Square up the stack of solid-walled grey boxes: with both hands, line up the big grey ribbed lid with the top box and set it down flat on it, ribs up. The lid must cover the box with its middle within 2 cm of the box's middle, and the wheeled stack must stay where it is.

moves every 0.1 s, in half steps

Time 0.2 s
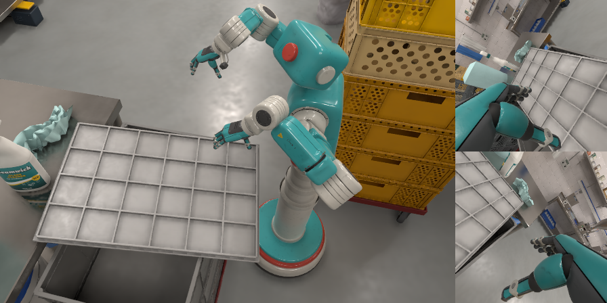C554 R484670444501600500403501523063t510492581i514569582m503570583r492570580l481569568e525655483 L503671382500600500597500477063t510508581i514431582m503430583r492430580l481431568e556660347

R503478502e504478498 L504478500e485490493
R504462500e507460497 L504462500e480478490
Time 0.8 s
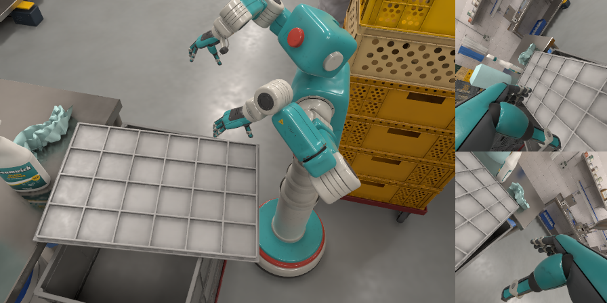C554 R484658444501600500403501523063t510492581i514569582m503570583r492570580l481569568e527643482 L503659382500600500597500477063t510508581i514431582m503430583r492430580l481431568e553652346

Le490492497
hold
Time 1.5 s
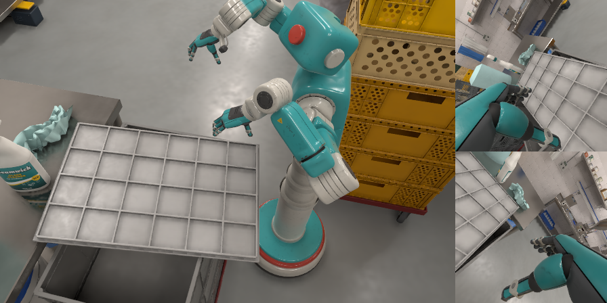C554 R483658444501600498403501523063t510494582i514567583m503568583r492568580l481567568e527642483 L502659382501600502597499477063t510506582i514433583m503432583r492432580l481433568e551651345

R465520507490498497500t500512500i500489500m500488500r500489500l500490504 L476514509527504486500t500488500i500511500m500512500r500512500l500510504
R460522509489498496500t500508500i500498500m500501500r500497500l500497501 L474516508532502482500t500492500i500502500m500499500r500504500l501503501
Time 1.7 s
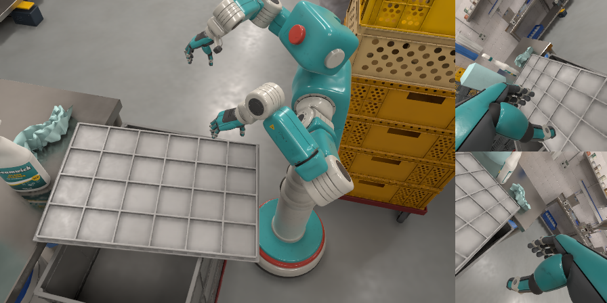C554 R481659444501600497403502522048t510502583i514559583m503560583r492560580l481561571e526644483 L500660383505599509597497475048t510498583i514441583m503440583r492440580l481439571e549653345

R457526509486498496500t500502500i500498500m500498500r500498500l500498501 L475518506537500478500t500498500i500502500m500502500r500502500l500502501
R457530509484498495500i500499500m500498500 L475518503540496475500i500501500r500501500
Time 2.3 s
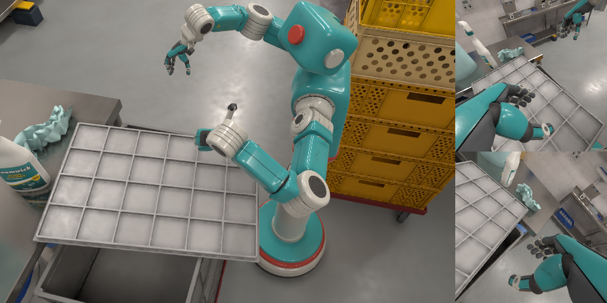C554 R465670446509597477403514519041t510505582i514556583m503556583r492557580l481558572e520654480 L491667384530579553595481475041t510495582i514444583m503443583r492443580l481442572e540664343

R464556509463500485500 L480536472549478464500
R479560508459504482500 L482542464548474463500
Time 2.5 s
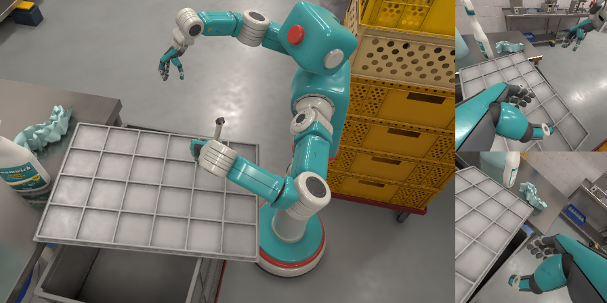C554 R460675446514593465404521517041t510505582i514556583m503556583r492557580l481558572e519658478 L488670382535564568593472478041t510495582i514444583m503444583r492443580l481442572e542664343

R500564507456506480500 L485548458546470462500
R517564506452508478500 L487552455542468462500
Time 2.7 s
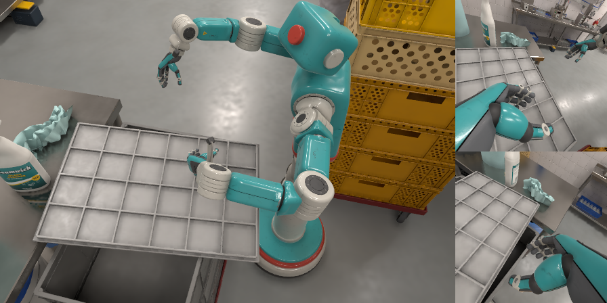C554 R458684447521583448406532514041t510505582i514556583m503556583r492557580l481558572e518663480 L485675377534541585590461482041t510495582i514444583m503444583r492443580l481442572e543664343

R536560506453512477500 L493554449538466464500
R554556504456514476500 L497554447535464465500
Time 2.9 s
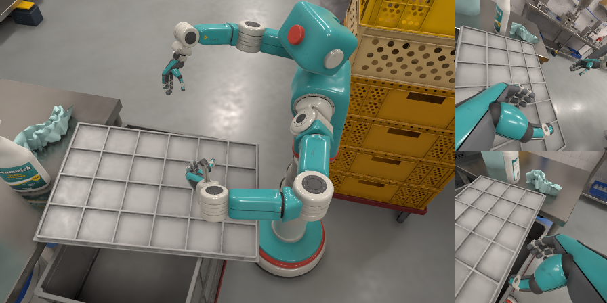C554 R461690447525570434410542511041t510505582i514556583m503556583r492557580l481558572e519670487 L484680372527524593586451487041t510495582i514444583m503444583r492443580l481442572e544664342

R563550503462514477500 L502554445531466467500
R563544503467514478500 L508552449527468470500
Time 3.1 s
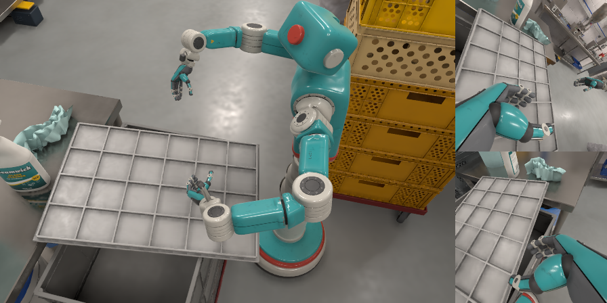C554 R466694447526561425413549509041t510505582i514556583m503556583r492557580l481558572e522677495 L483684367519513597583444491041t510495582i514444583m503444583r492443580l481442572e545666342

R566542502469514477500 L511554446526466472500
R572544504471514478500 L517558445525464471500
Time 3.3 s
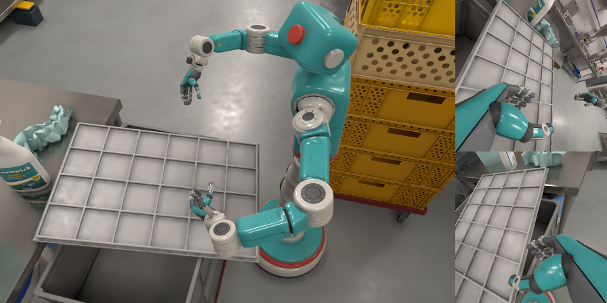C554 R472698447527549417418557508041t510505582i514556583m503556583r492557580l481558572e527683500 L484690361508501600577437494041t510495582i514444583m503444583r492443580l481442572e547671341

R576546506474516477500 L522560443522464471500
R576546506475516476500 L527558444519464472500
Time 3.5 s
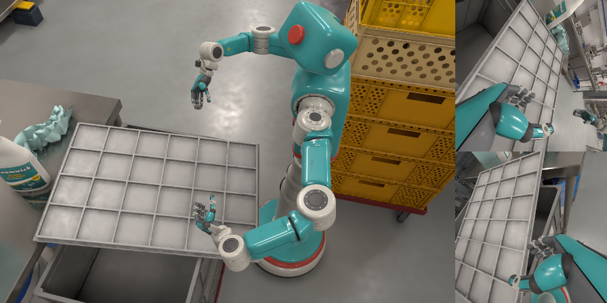C554 R481704447525536410425566506041t510505582i514556583m503556583r492557580l481558572e533688506 L485697354491490599569427499041t510495582i514444583m503444583r492443580l481442572e549676341

R573544507477516477500 L531556444518464474500
R570546507479516476500 L536554447517464475500
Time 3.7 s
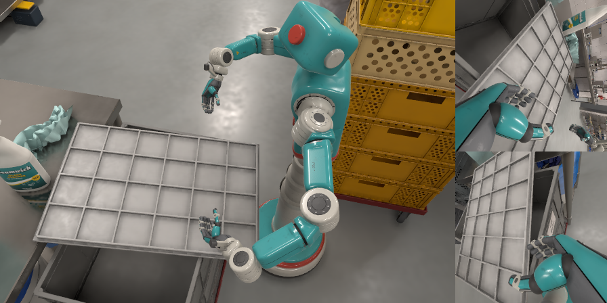C554 R489709448522526406431573504041t510505582i514556583m503556583r492557580l481558572e539691510 L488703347477485596561421502041t510495582i514444583m503444583r492443580l481442572e552679341

R568546508483516478500 L540550449513466478500
R563546508486514477500 L542546450511466478500e527530505
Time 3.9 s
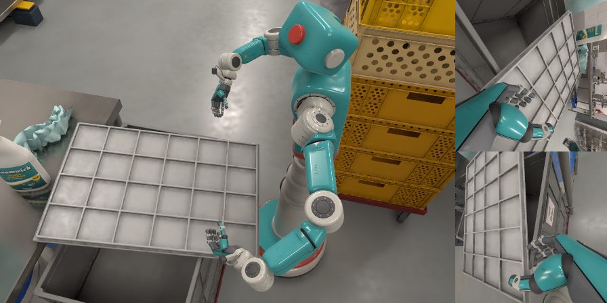C554 R494712448519519404437577503041t510505582i514556583m503556583r492557580l481558572e545694513 L491707343467482593556417504041t510495582i514444583m503444583r492443580l481442572e555682341

R559544510487514478500 L544542454510468480500e532534510
R557544511490512478500 L544538459509468482500e533532511
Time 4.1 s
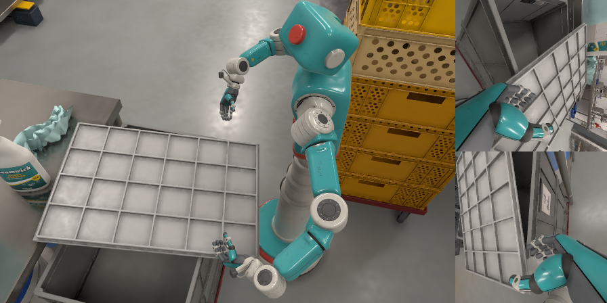C554 R502718449514512402445583502041t510505582i514556583m503556583r492557580l481558572e551695515 L496713336452482586547412508041t510495582i514444583m503444583r492443580l481442572e558685342

R553542509492510479500 L543534463508470484500e532528512
R550538507493510480500 L543528467507472485500e529526510
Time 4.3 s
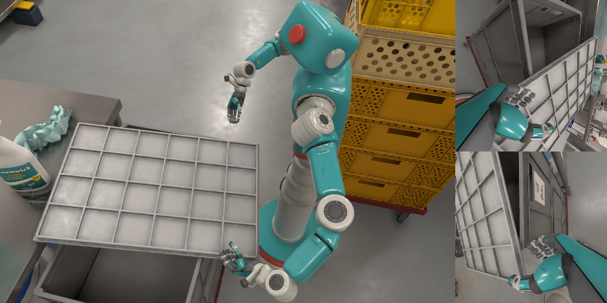C554 R506722450511509401450587502041t510505582i514556583m503556583r492557580l481558572e555696516 L499717333443483581541409510041t510495582i514444583m503444583r492443580l481442572e562688344

R545534506495508481500 L541524471505474487500e529520513
R543530507496506484500 L539522474503476488500e528516512
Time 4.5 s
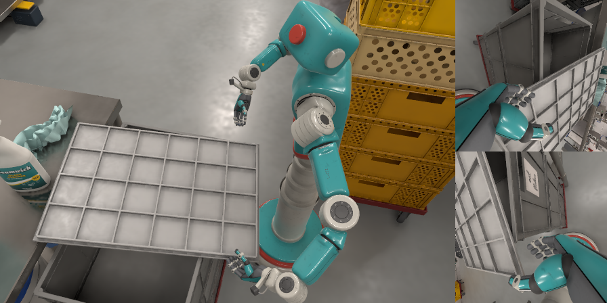C554 R512726450508505400458591501041t510505582i514556583m503556583r492557580l481558572e558696517 L504720329433484572534407511041t510495582i514444583m503444583r492443580l481442572e565690345

R538526507497504486500 L536518479502480489500e523514512
R533520503498504487500 L534514483503484490500e520508510
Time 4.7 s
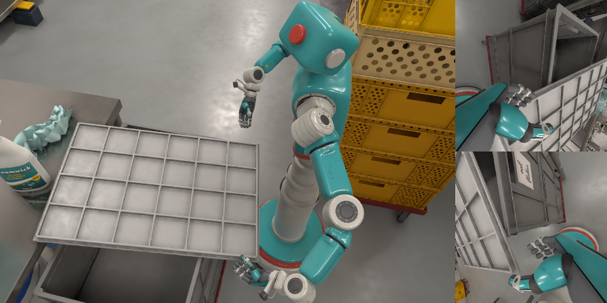C554 R516729451506503400463593501041t510505582i514556583m503556583r492557580l481558572e561696518 L507723326427487567529405513041t510495582i514444583m503444583r492443580l481442572e568692346

R522512502 L523508488501488494500
R511504502
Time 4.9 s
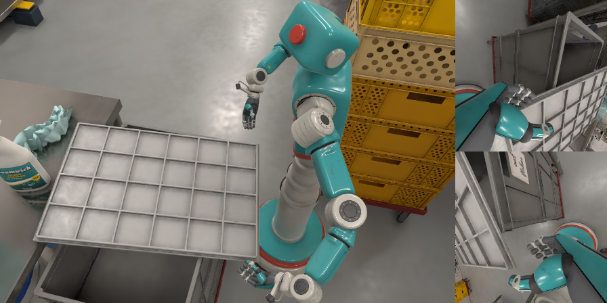C554 R518731451505503400466594501041t510505582i514556583m503556583r492557580l481558572e562696518 L510724324424488563526404514041t510495582i514444583m503444583r492443580l481442572e570692347

hold
R502500501
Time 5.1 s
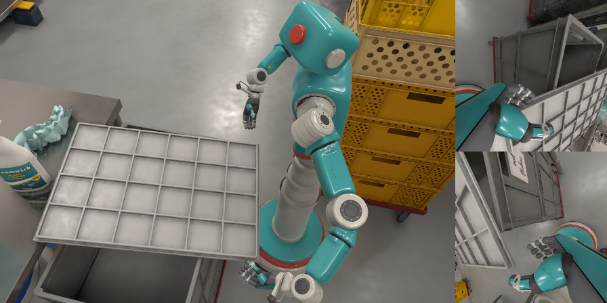C554 R518731451505503400466594501041t510505582i514556583m503556583r492557580l481558572e562696518 L510724324423488563526404514041t510495582i514444583m503444583r492443580l481442572e570692347

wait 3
R503498502 L503498502
hold
L503498502
hold
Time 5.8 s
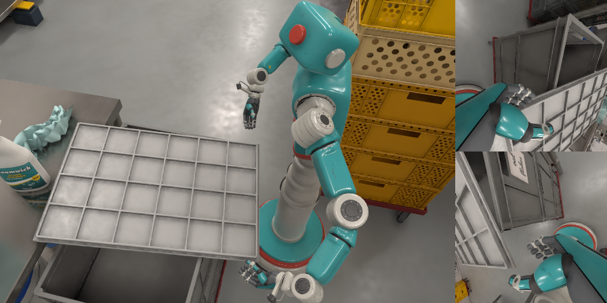C554 R518731451505503400466594501041t510505582i514556583m503556583r492557580l481558572e563696518 L510724324423488563526404514041t510495582i514444583m503444583r492443580l481442572e570692347

hold
R501504491 L496516502500502500500
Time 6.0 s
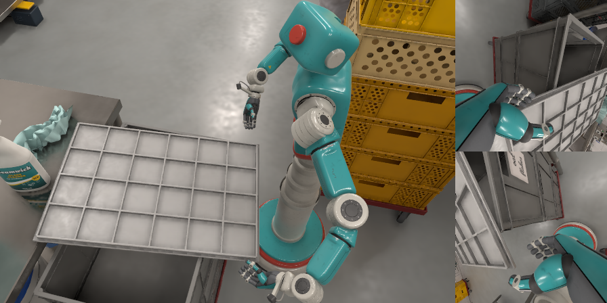C554 R518731451505503400466594501041t510505582i514556583m503556583r492557580l481558572e563696518 L510724325423488563526404514041t510495582i514444583m503444583r492443580l481442572e570692347

R498510480501500498500 L490534505500504500500e471530506
R495514469 L483546509500508500500e455542508
